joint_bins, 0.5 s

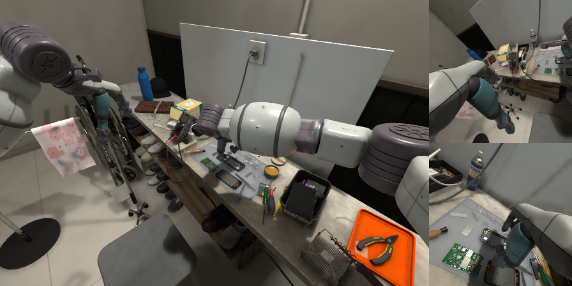R joints 116 18 -93 83 -133 97 -69, 864 -9 55, 0 -1 -100, 71 -71 0, 24, tips 24 27 134, 25 89 135, 8 54 93. L joints 84 57 -26 117 56 -95 36, 725 345 275, 0 0 -100, -100 0 0, 119, tips 22 14 152, 30 -130 154, 6 -130 154. Torso joints 291. Camera 261 6 574, 80 7 -60, 8 -100 0

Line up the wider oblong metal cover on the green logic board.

124 87 126 57 127 108 111 53 128 128 128 128 128 128 128 128 128 128 128 128 128 128 128 128 255 128 128 128 128 128 128 128 128 128 128
